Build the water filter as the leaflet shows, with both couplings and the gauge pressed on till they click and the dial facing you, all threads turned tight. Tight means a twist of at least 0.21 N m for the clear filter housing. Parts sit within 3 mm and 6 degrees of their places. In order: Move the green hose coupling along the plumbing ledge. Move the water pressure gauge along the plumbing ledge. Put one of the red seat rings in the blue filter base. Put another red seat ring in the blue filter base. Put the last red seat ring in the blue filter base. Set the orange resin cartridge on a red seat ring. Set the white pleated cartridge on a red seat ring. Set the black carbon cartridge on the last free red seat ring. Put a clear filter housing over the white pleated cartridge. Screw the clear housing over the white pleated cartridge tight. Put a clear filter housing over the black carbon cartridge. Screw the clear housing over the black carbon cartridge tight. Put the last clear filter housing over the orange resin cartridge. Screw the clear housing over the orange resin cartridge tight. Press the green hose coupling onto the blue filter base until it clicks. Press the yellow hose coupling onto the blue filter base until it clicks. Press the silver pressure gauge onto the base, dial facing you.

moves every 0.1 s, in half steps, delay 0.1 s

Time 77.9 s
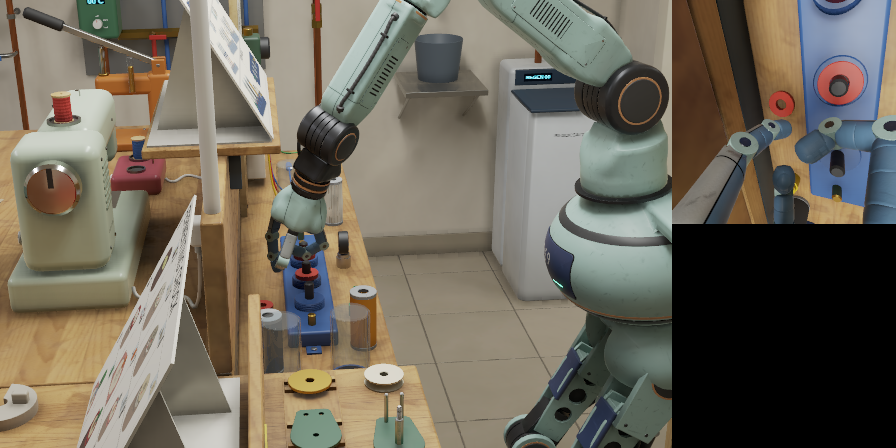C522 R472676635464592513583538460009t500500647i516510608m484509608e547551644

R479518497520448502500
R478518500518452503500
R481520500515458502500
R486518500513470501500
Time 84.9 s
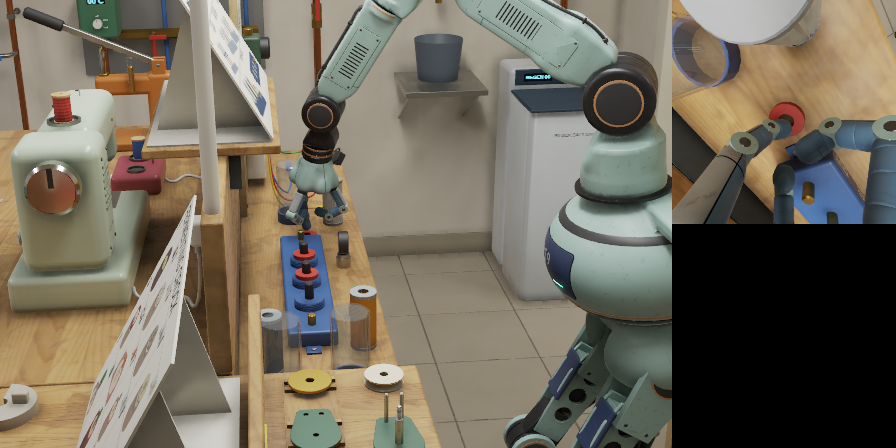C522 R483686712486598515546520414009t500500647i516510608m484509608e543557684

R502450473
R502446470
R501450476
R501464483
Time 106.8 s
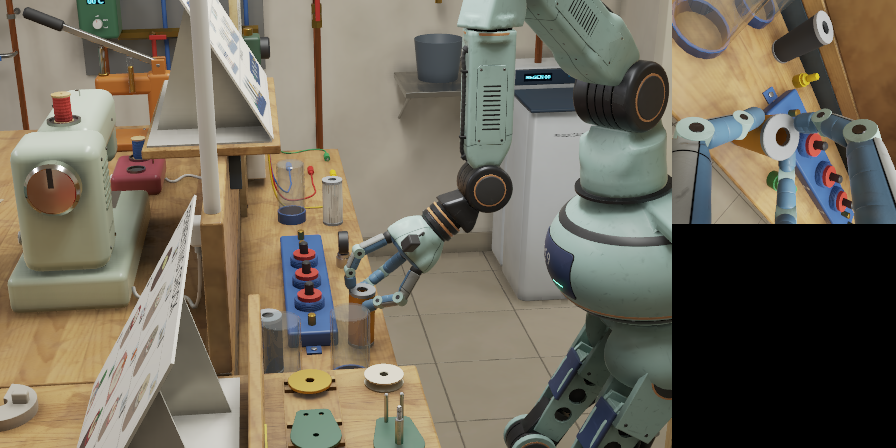C522 R507672602424564487454462580032t500471646i512507640m478518645e561546624

Rt500516495i496498500
Ri498499500m512483493
Rm513482493
hold
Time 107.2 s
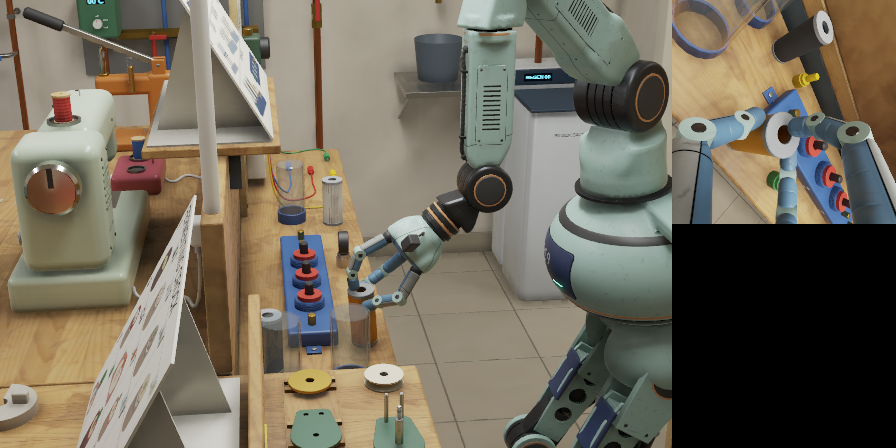C522 R507672602424564487454462580031t500472646i511507641m478518645e561546624

Rm513481492
hold
R500498500m512480492
R500482500
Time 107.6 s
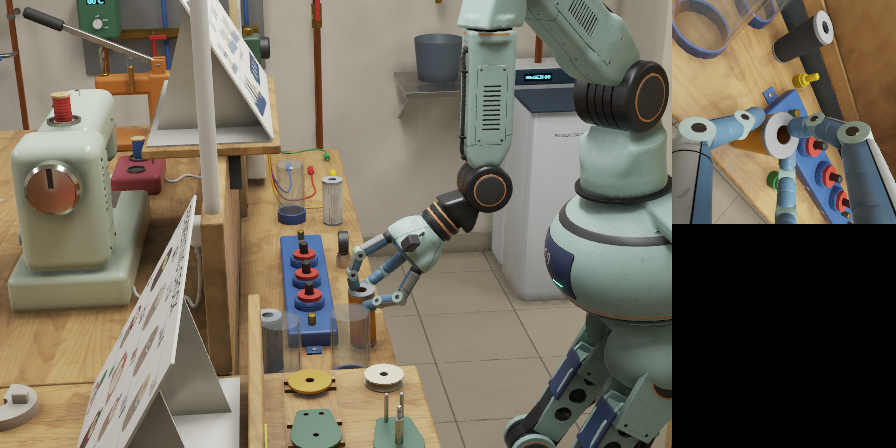C522 R507671602424564487454462580031t500471646i510506640m477517646e562546624

R499464503
R498462511
R492468521499502498500
R485470540499506498500m512480491
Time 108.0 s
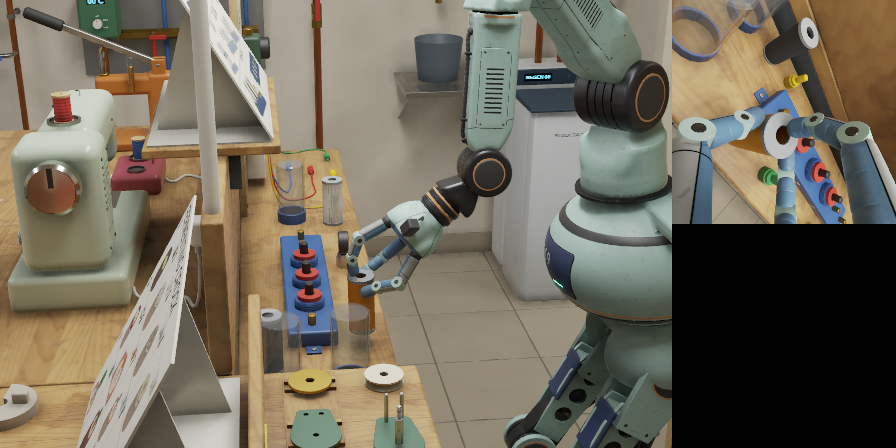C522 R506665604425564487454462580030t500471646i510506640m477516646e566540630

R478464559500508500500i500500501
R472458575501510502500
R467454582500510500500i498498499m513481492
R464456585500512500500
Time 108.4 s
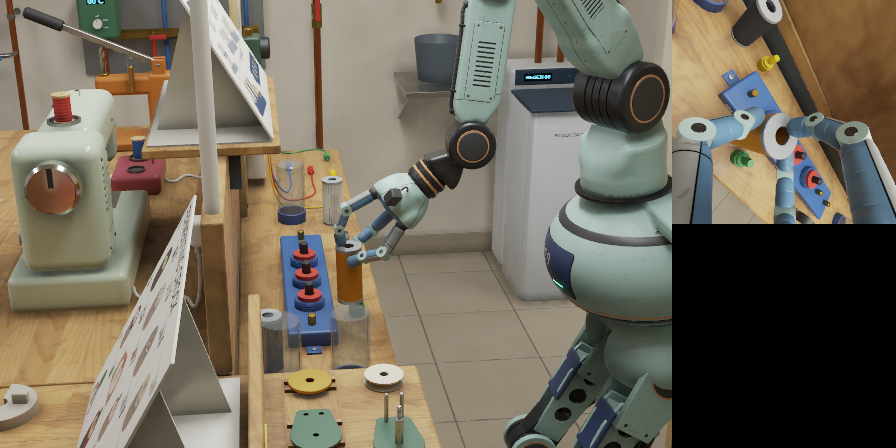C522 R500656619424564492459462583031t500471646i510506641m475515646e569533641

R460460587498514501500
R459468588499514503500i500501500m513480492
R458476591501512502500
R460488594500512500500
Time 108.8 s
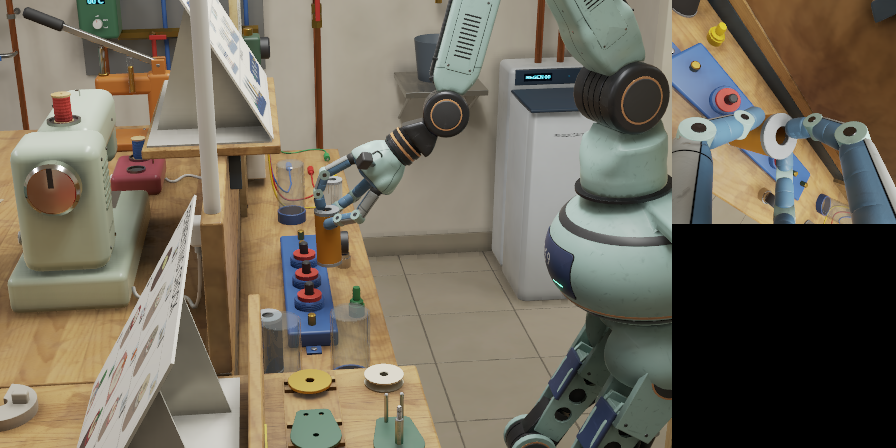C522 R490649641423564499468463587031t500471646i509506640m474515646e572530652

R464498596500512500500i499499499m515482491
R469508593500512500500
R475514587500510500500
R481518574501508502500
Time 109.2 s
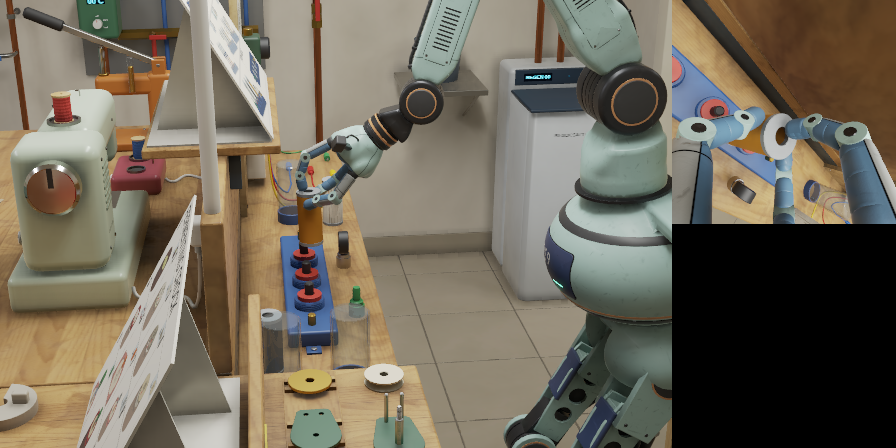C522 R483651661423564505475463589030t500471646i508505639m474515646e568531659

R489518557
R495510529
hold
hold
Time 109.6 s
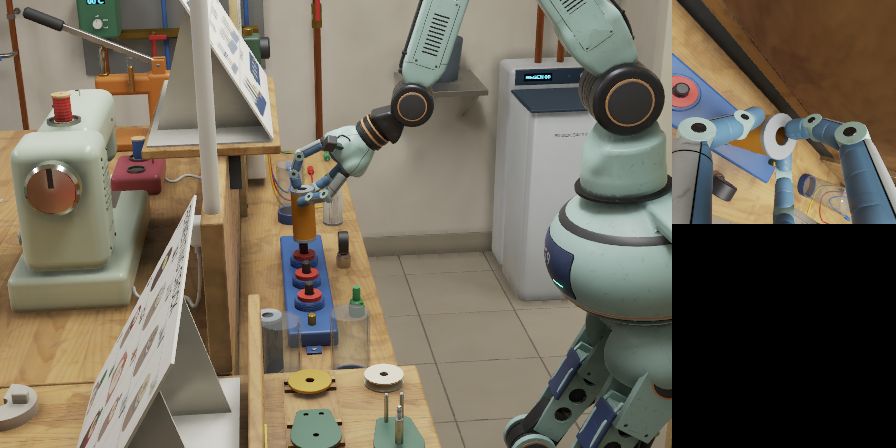C522 R482653666423563506476463590030t500471646i508505639m474515646e565533662

hold
R500500500
R500504500502500503500
R500508500506500506500
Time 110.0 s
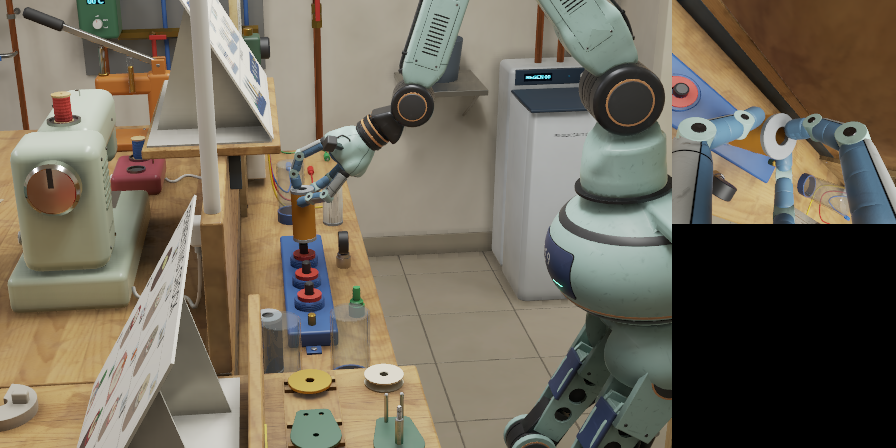C522 R482653666422562507477461589030t500471646i508505639m474515646e564534662

R500510500
R500510500503500501500
R500510500
R502512499
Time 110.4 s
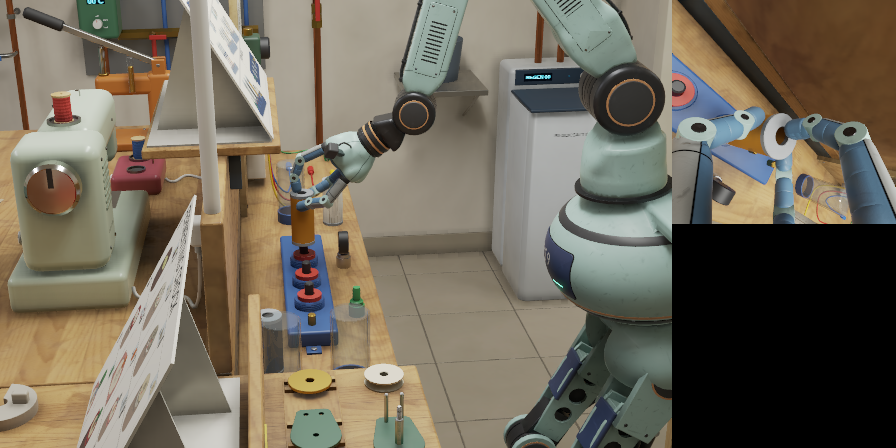C522 R482655666421561508477459588030t500471646i508505639m474515646e562536662

R502512499
R500510500
R500510500
R500510500
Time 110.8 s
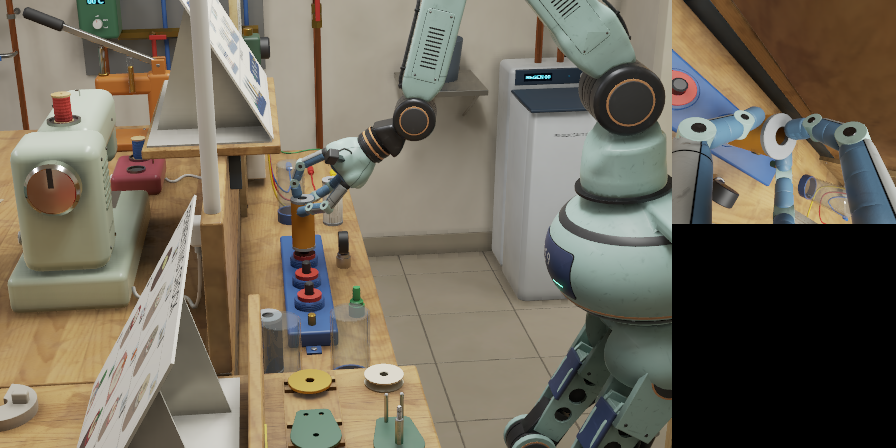C522 R482658666421561508477459588030t500471646i508505639m474515646e559537661

R500512500
R500510500
R500506500
hold
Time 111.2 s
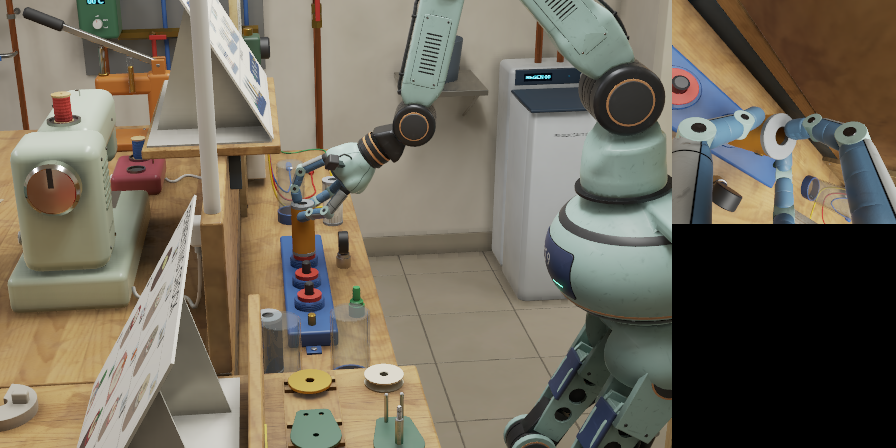C522 R482660666421561508477459588030t500471646i508505639m474515646e558539661

Ri501501501
hold
Rt500512496m512486494
Rt500504499i500500499m504495499
Rt500499500i500500499m499500500
Rt500497500i502501500m497501500
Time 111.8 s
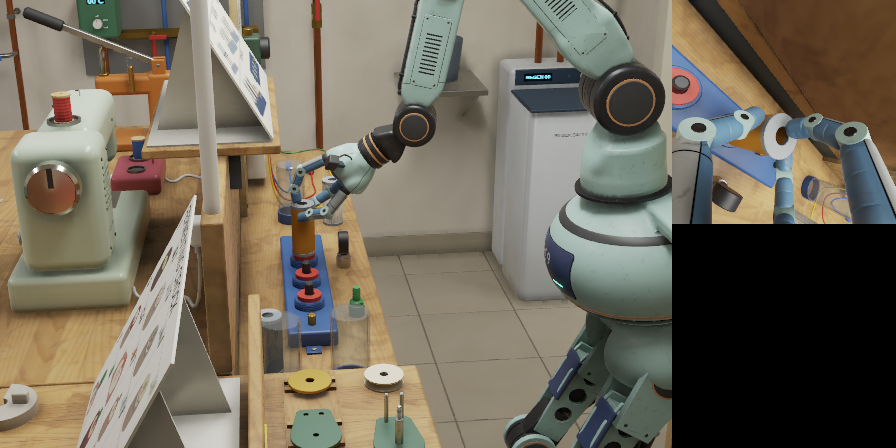C522 R482660666421561508477459588032t500470647i509505639m474516647e558539661

Rt500495500i505502501m496502500
Rt500488500i519510505m489505500
Rt500491500i520512506
Rt500495500i518511505m496502500
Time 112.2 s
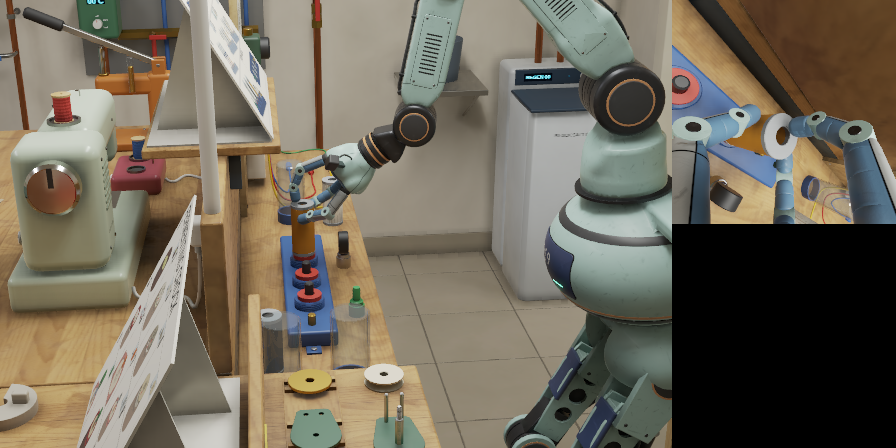C522 R482660666421561508477459588049t500462647i519511642m467519647e558539661

Ri511506503
Rt500501500
Ri503502501
hold
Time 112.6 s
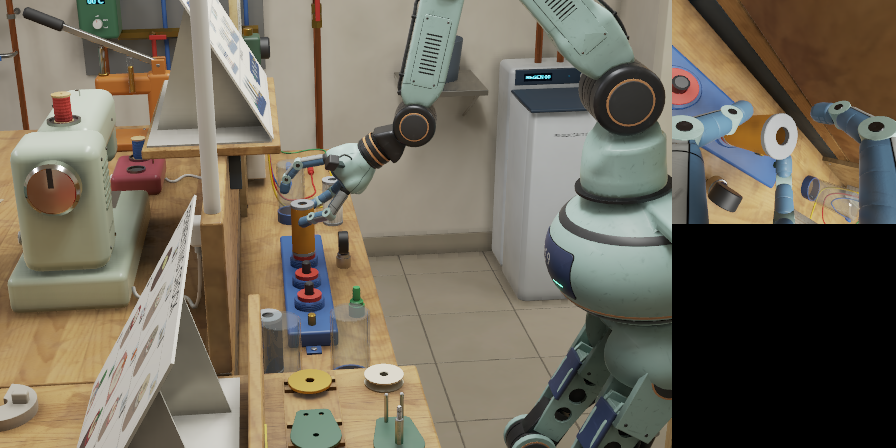C522 R482660666421561508477459588064t500460647i534520647m465520647e558539661

Ri501501500
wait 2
R509482499
R518462498t500499500i501501500m499500500
R525452503499502503500
R525454510500502504500
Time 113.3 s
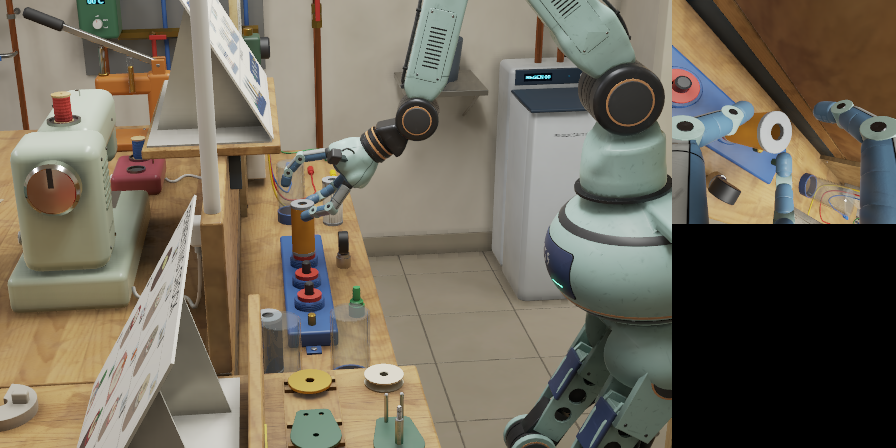C522 R485653666421561508478459589065t500459647i535520647m465520647e564534661

R522462527500504504500i501500500
R517476546499508503500
R514496567500514500500
R516512582499518498500
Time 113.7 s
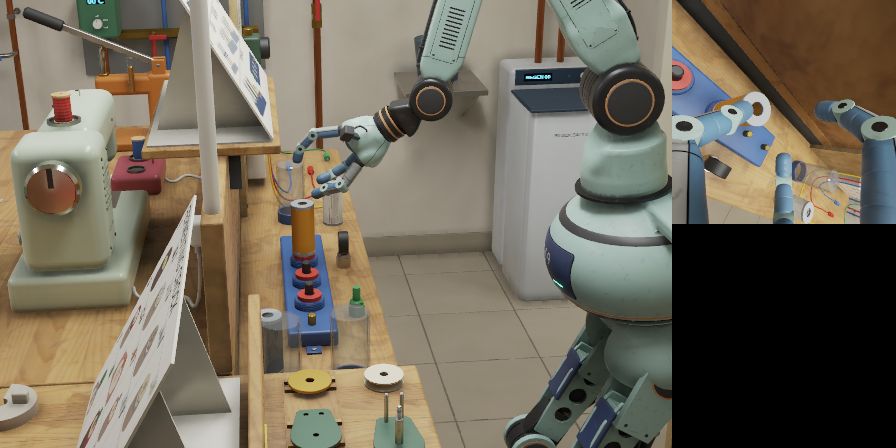C522 R489647673420559511483459589066t500459647i535520647m464520647e570530665

R522526590500518496500
R523532592498518494500
R525536591498520494500
R527538592498520494500
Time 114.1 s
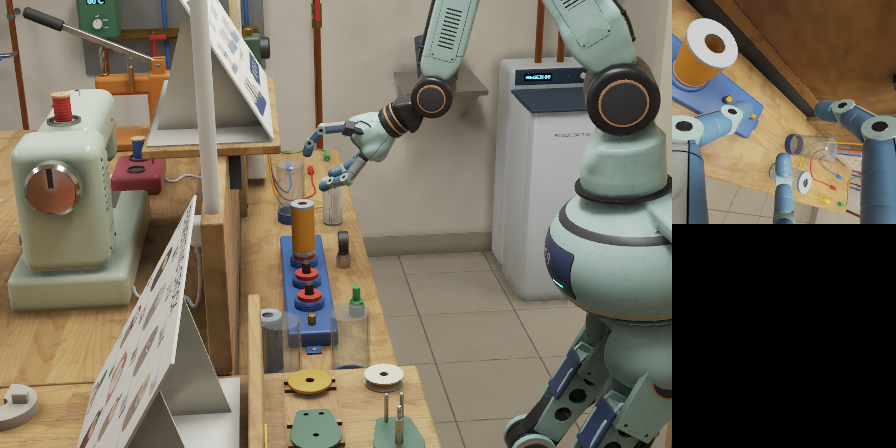C522 R494654696425562522495461592066t500459647i535520647m464520647e566533673

R529534591498520494500
R530530592498520497500
R530524592499520498500
R527518587500520500500
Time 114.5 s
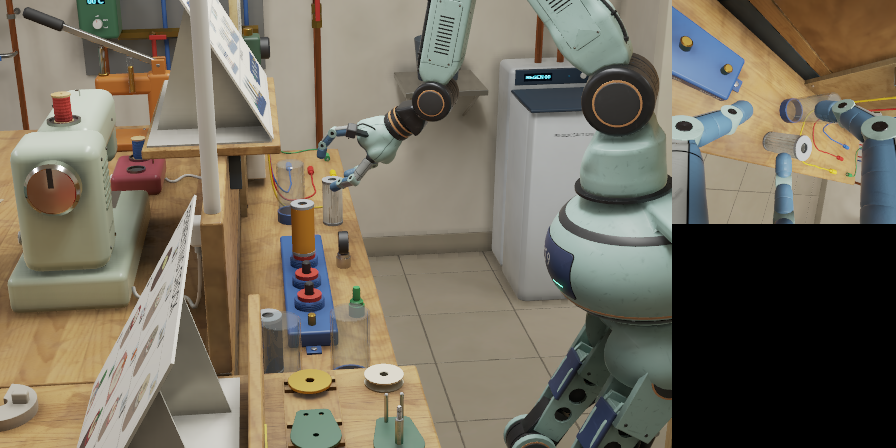C522 R500660713430565530505462592066t500459647i535520647m464520647e563537683

R518508574500516500500
R512504556503512501500
R506500532503508501500
hold
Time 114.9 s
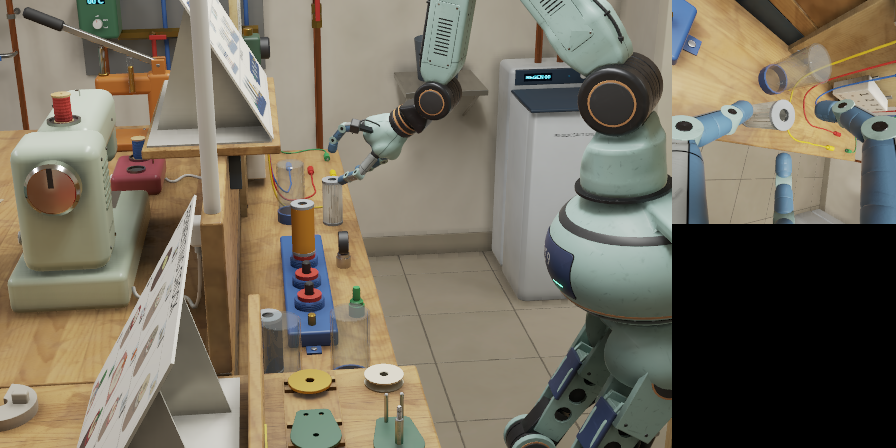C522 R503662728433564538515462591066t500459647i535520647m464520647e563539688

hold
hold
hold
R490516506
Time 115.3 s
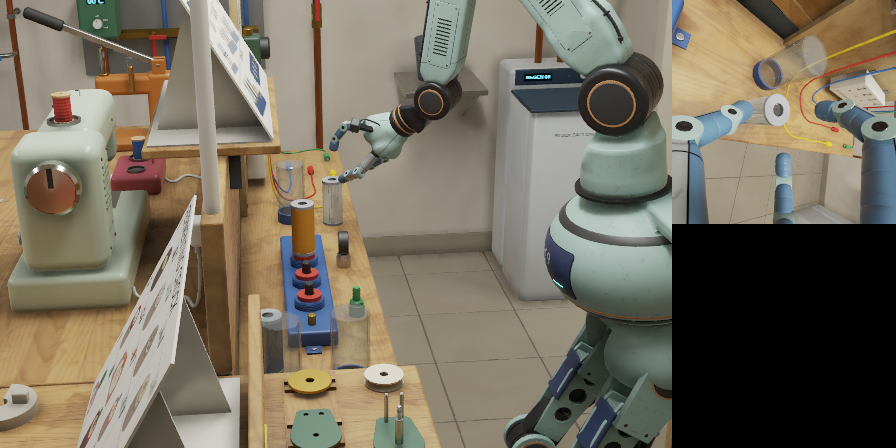C522 R503662728434564539516461591066t500459647i535520647m464520647e563539688

R477532512500498500500
R469536518
R465534520
R472528515
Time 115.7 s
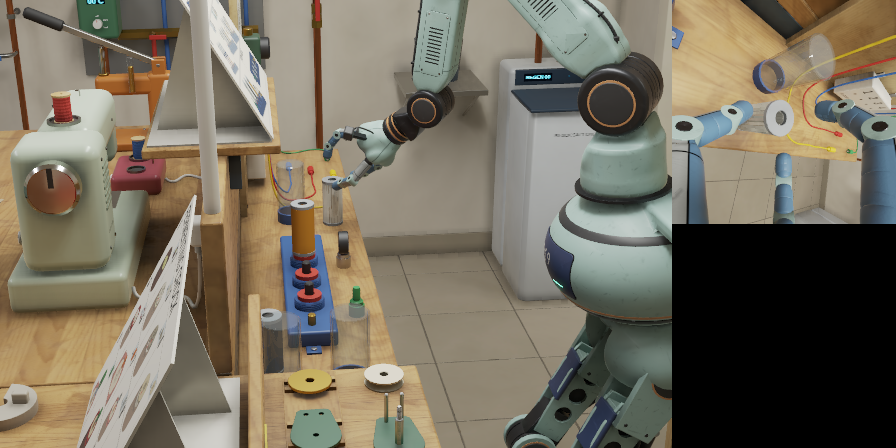C522 R497669732433564538515462591066t500459647i535520647m464520647e557546692

R481520512
R490510506
R497502502
hold
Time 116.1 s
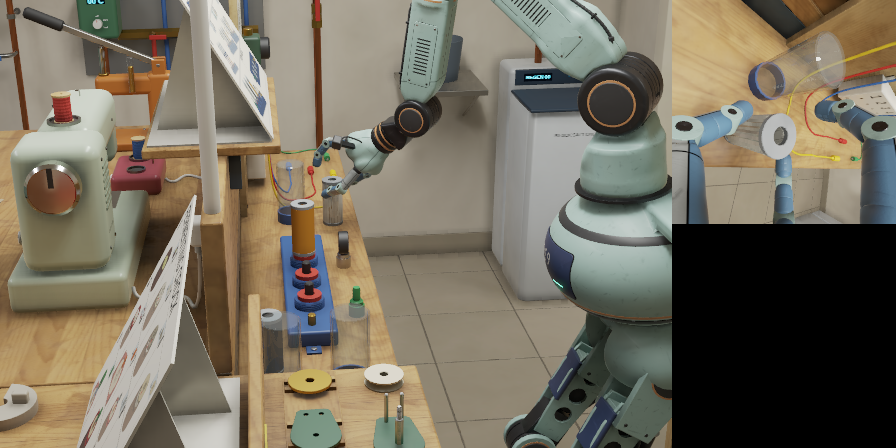C522 R494672733433564538515461591066t500459647i535520647m464520647e554548694

Rt500506500i495497500m506497500
Rt500512500i490494500m511494500
Rt500513500i490494500m511494500
Rt500505500i496498500m504498500
Rt500505498i493496498m507496497
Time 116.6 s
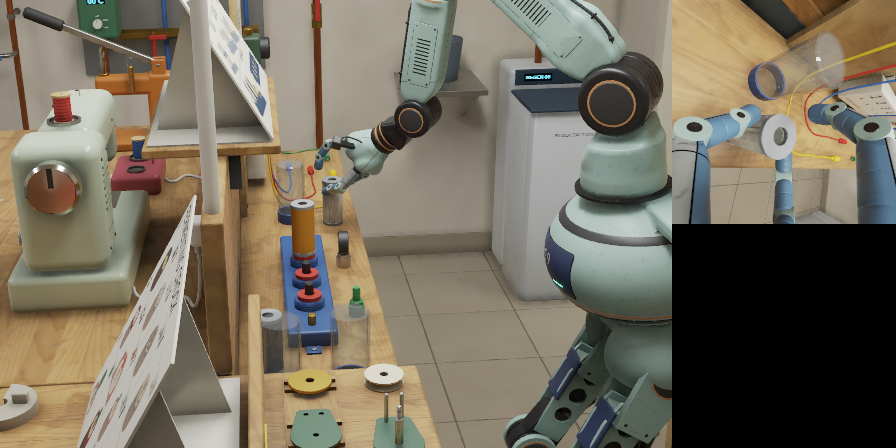C522 R495672733433564538515461591045t500470647i526515647m473516647e554548694

Rt500510496i488493495m514491494
Rt500516494i482490492m520488491
Rm517488492
Rt500516494i491495496m515485492
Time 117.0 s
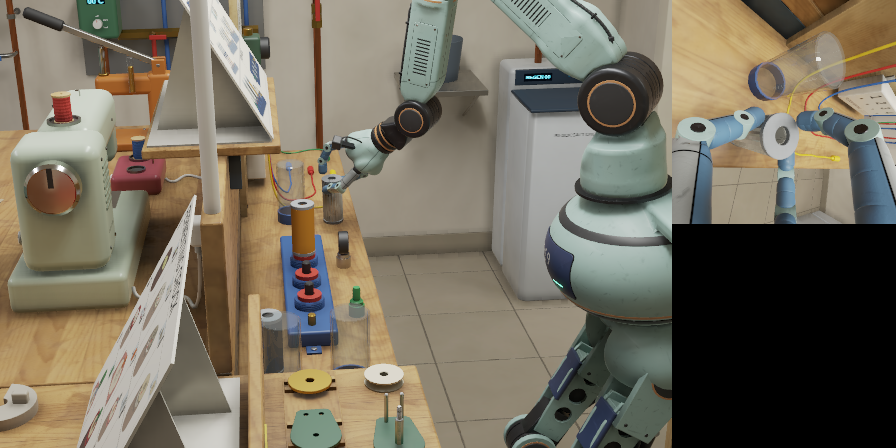C522 R495672733433564538515461591031t500472646i514508641m479517645e554548694

Rt500516494i496498499m513482492
hold
Rm513481492
hold
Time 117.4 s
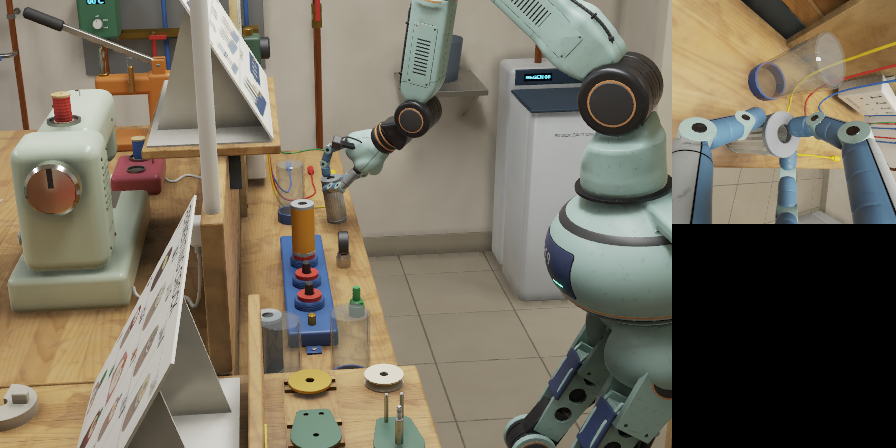C522 R495672733433564538515461591029t500472646i511507641m479517645e554548694

Ri498499499m513480492
hold
R500496500
R500480500i499499500m513479491
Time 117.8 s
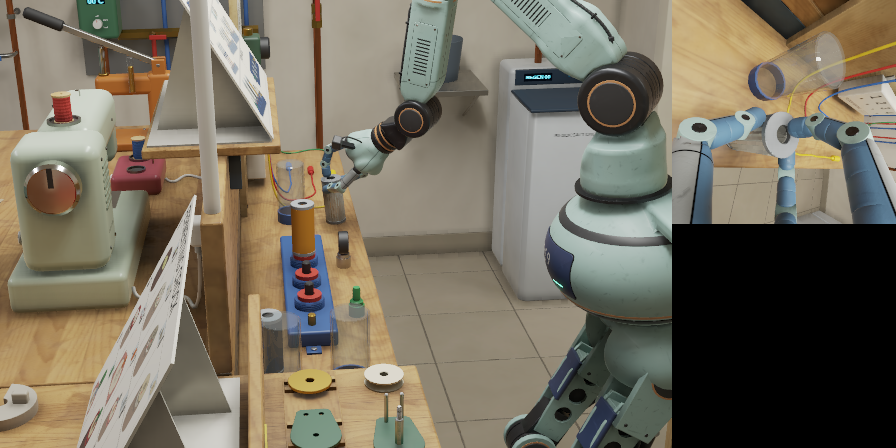C522 R495672733433564538515461591029t500472646i510507640m478516646e554548694

R501460497
R500448488500498500500
R497442473500494500500
R496436453500490500500i501500501m513479491
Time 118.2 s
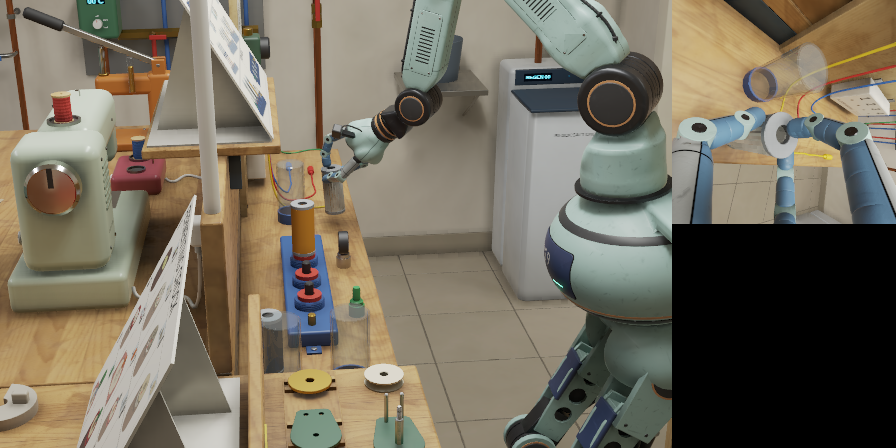C522 R494663732433564537514461591029t500472646i510506640m477515646e561540689

R495430437498484501500
R495430425498480501500
R496434419500478500500i497498498m514481491
R495436413500478500500
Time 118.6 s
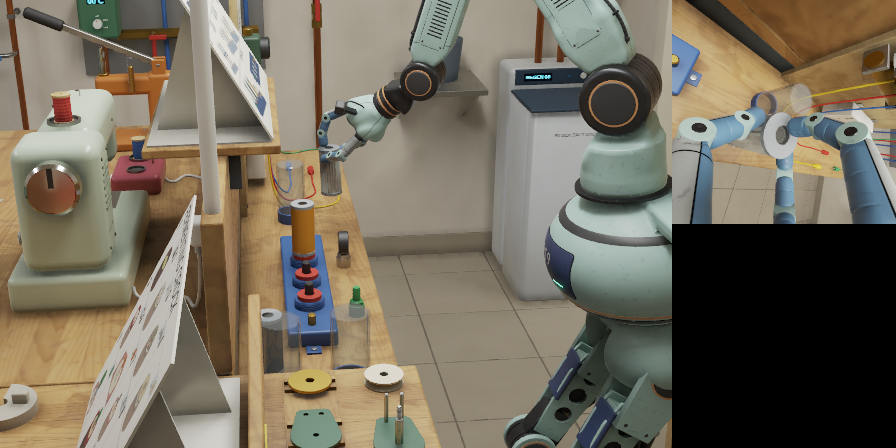C522 R494648717428564529503462592030t500472646i511506641m476515646e573530678

R495442411498478501500
R498448407498476501500i500501500m513480491
R498454404497474499500
R495462399497474499500
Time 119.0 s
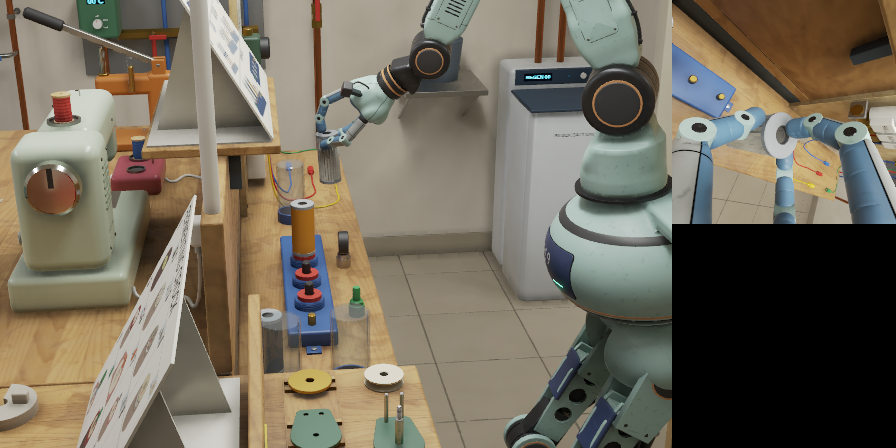C522 R493635694424564514485462591029t500472646i509506640m476514646e586523669

R494472397498474501500i498498499m515481491
R493484396498474501500
R493494396498474501500i499500500m514480491
R492506394498474501500
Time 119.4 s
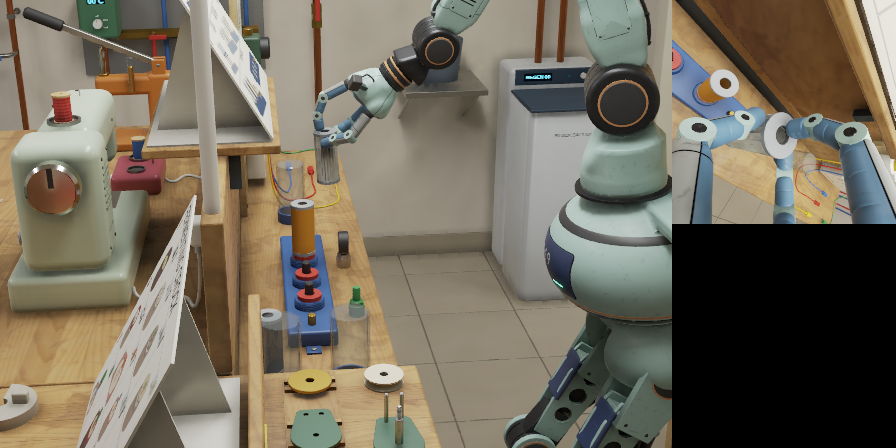C522 R492631672423563500469463587029t500472646i509506640m476514646e591521664

R489516393498476501500
R487526394498476501500
R487534397498478501500t500516494i501500500m514481491
R486542403498478501500
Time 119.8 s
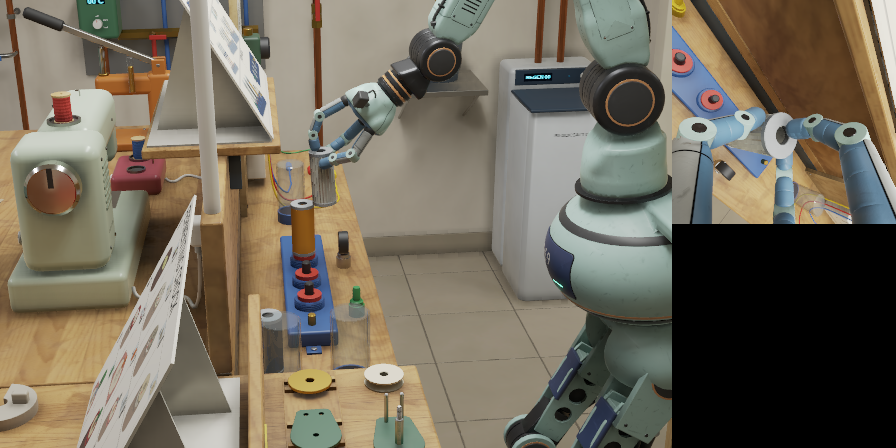C522 R490635652423563488457463582029t500472646i509506640m476514646e585523661

R484548404498480501500
R483554409498486501500i499499499m514482491
R484558415498492501500
R486554433i498498499m515481491
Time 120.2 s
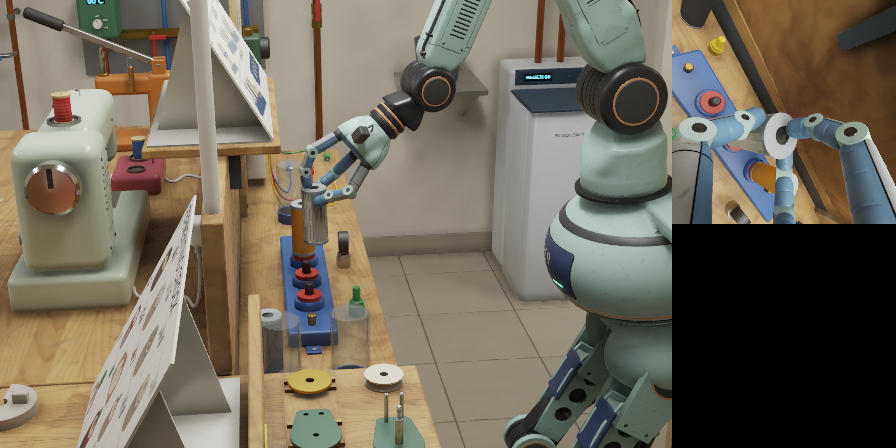C522 R487647629425562479447463577029t500472646i509506640m476514646e571530654

R490544454i499500500m514480491
R495526477
hold
R503502501
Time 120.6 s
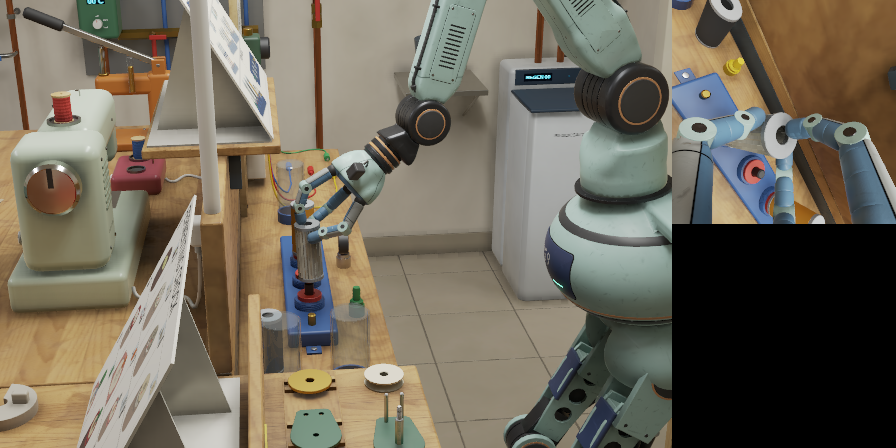C522 R485653623425562478447463576029t500471646i508506640m475514646e565534649

Ri501500500
hold
R501504502500500504500
R502506503502500506500i499499499m515482491
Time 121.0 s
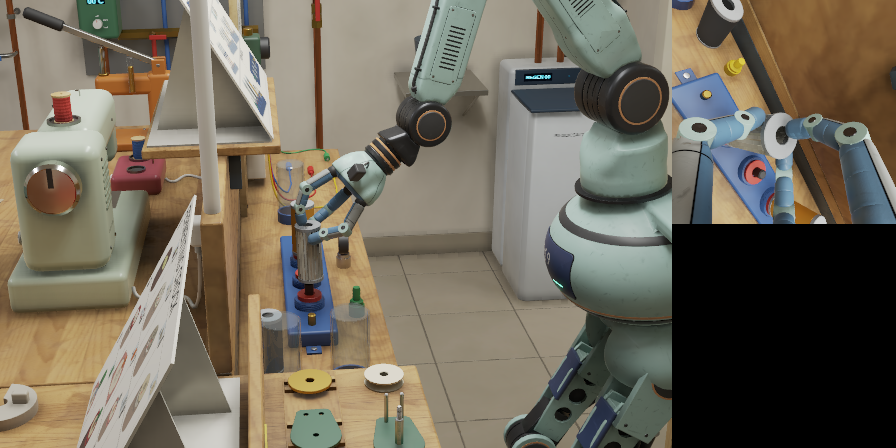C522 R486653623425562478447463576029t500471646i509506640m475514646e564535649

R502508503502500506500
R501508502
R500510500i500501501m514480491
R500510500
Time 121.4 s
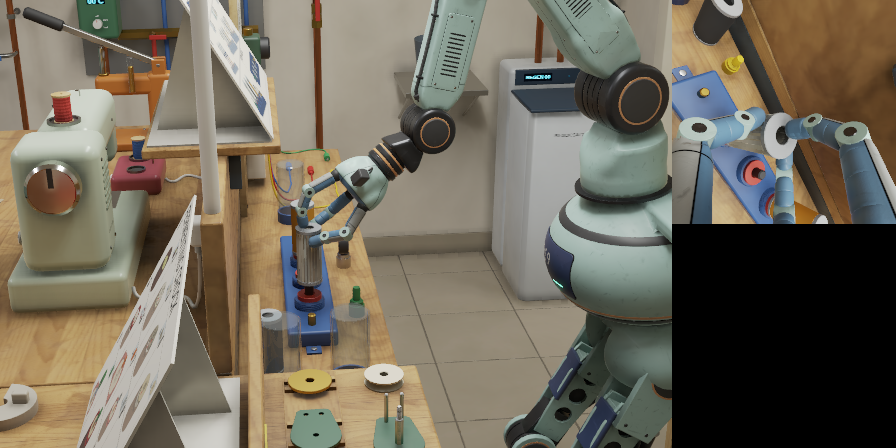C522 R486655624422559478449460576029t500471646i509505639m476514646e562536648

R500510500i499499500m515481491
R500510500
R500510500i500500499m514481491
R500510500
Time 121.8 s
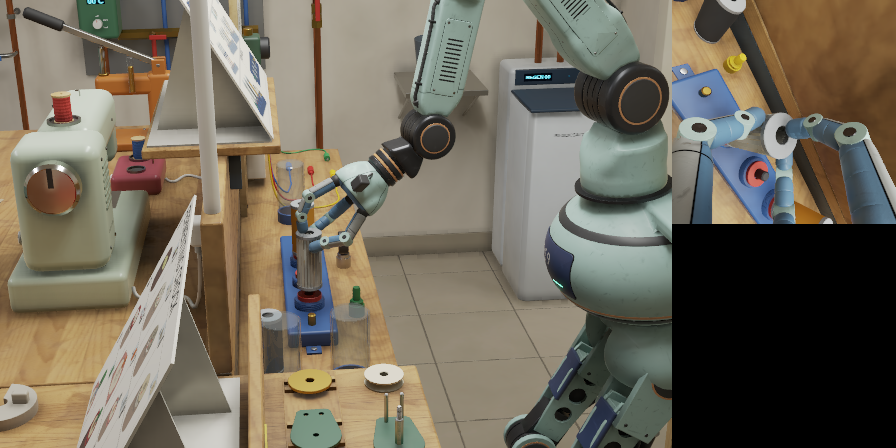C522 R486657624422559478449460576029t500471646i509506640m475514646e560538648

R500510500i501501500
R500510500i499499500m515481491
R500510500
R500508500
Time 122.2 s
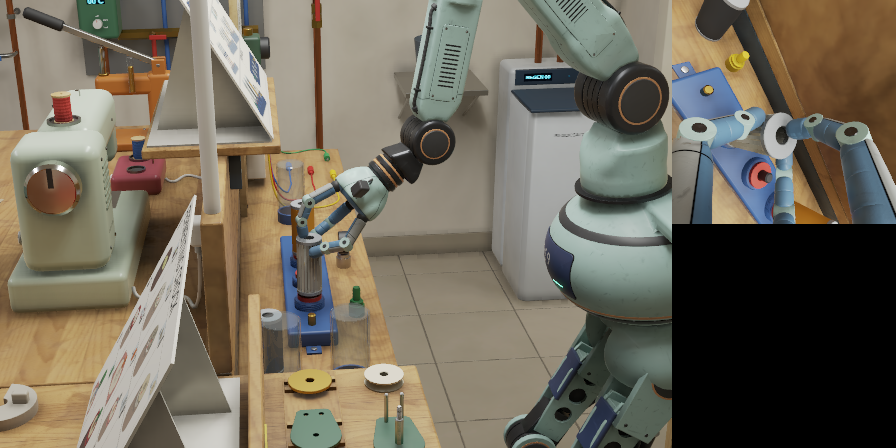C522 R486659624422559478449460576029t500471646i509506640m476514646e559539647

R500506500i500501500
hold
hold
R500500500
hold
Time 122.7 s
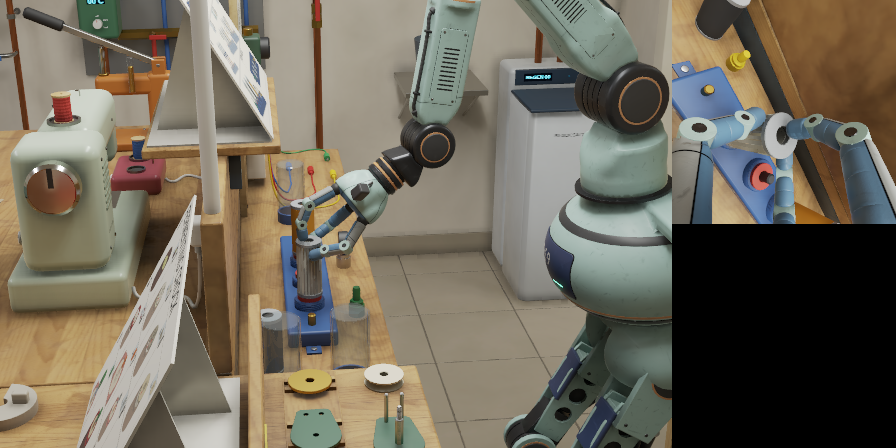C522 R486660624422559478449460576029t500472646i509506640m476514646e558540647

Ri499498499m514481491
hold
Rt500510497i500499500m510491496
Rt500502499i500501500m502498499
Rt500498500i502502501m499501500
Rt500496500i503503501m496501500
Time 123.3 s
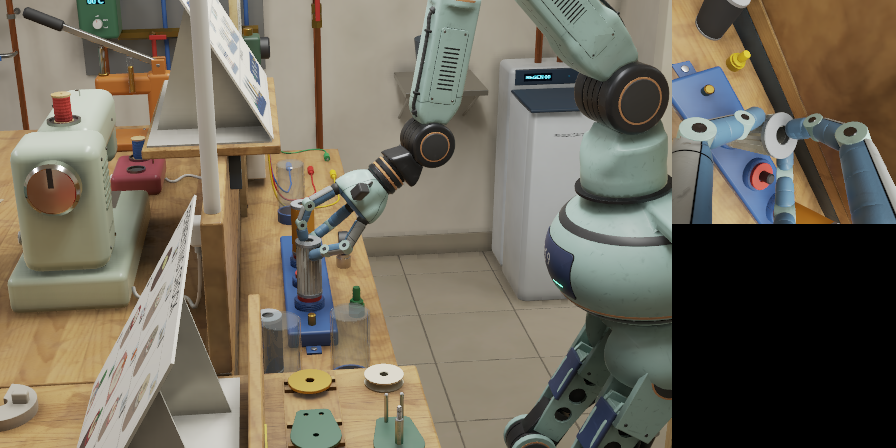C522 R486660624422559478449460576031t500471646i509506640m475516647e558540647

Rt500492500i512507503m493502500
Rt500487500i519510505m488505500
Rt500492500i519510505m492504500
Rt500497500i515507504m496502500
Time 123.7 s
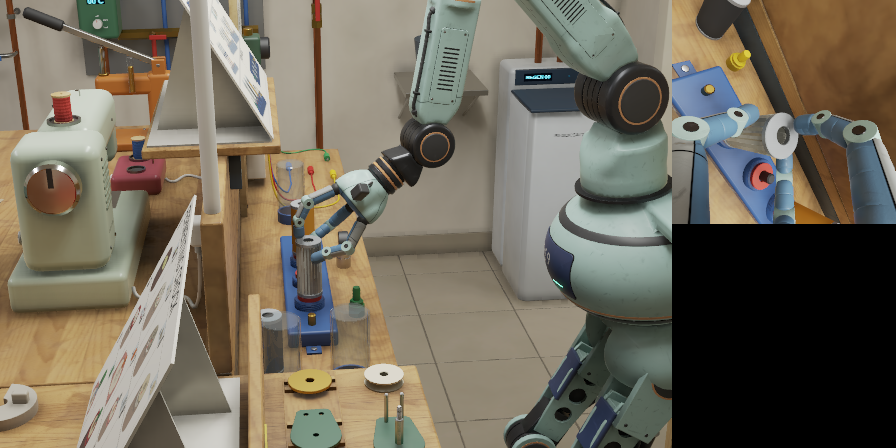C522 R486660624422559478449460576058t500459647i525515645m465520647e558540647

Ri509504502
Ri505502501
hold
Ri501501500m501500500
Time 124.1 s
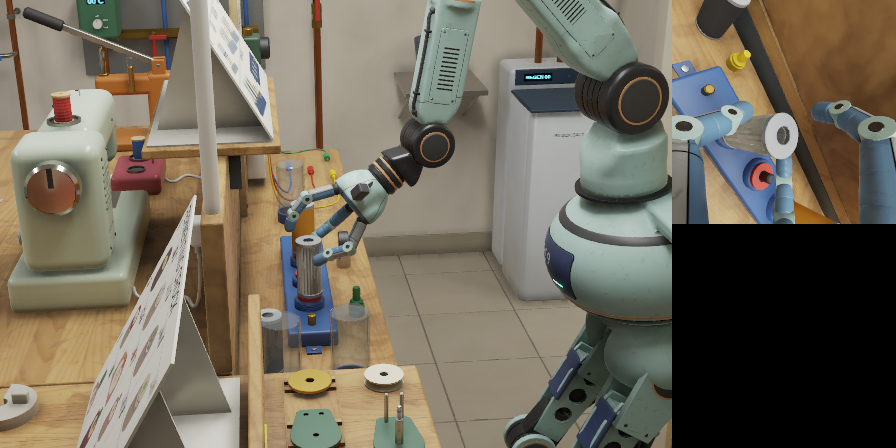C522 R486660624422559478449460576064t500460647i534519647m465520647e558540647

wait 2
R508482502
R517466504t500499500i501501500m499500500
R516458499499496503500
R511460491498494504500
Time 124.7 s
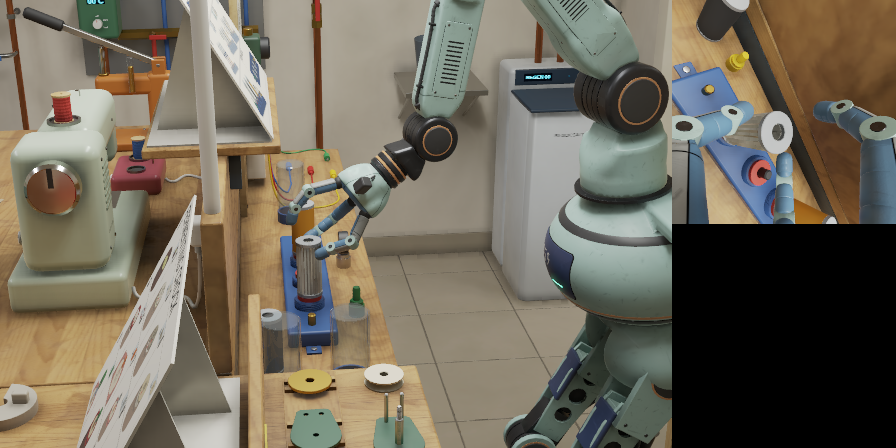C522 R488655624422559478448460576065t500459647i534520647m465520647e564535649

R505460471498488504500
R505462447497482502500
R503478430497476499500
R502496421501472497500
